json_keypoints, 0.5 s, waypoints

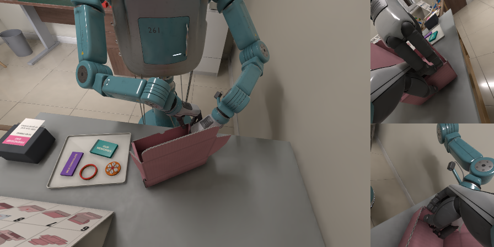R 465 26 826, 0 4 -100, -5 100 4, 15, tips 15 32 125, 21 62 125, 4 62 125. L 513 58 774, 0 0 -100, -22 98 0, 5, tips 15 -47 123, 21 -67 125, 5 -68 124. Base. Camera 854 -110 1333, -61 19 -77, 24 97 5
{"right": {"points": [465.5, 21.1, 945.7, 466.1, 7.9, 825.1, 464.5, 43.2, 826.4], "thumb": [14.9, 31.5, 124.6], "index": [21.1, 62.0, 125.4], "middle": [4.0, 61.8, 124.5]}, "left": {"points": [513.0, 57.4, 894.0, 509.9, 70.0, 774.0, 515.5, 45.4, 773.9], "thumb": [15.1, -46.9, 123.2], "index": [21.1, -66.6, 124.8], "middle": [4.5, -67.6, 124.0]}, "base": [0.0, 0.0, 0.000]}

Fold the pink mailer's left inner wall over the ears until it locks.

{"right": {"points": [466.0, 20.6, 932.0, 466.3, 6.8, 811.5, 464.6, 41.9, 812.6], "thumb": [15.1, 31.5, 124.0], "index": [21.1, 61.2, 125.1], "middle": [3.9, 62.3, 125.0]}, "left": {"points": [512.4, 58.8, 890.1, 510.5, 67.2, 770.0, 514.9, 47.7, 770.2], "thumb": [16.0, -49.7, 122.0], "index": [21.1, -63.9, 124.0], "middle": [4.5, -65.6, 123.0]}, "base": [-0.1, 0.5, 0.000]}
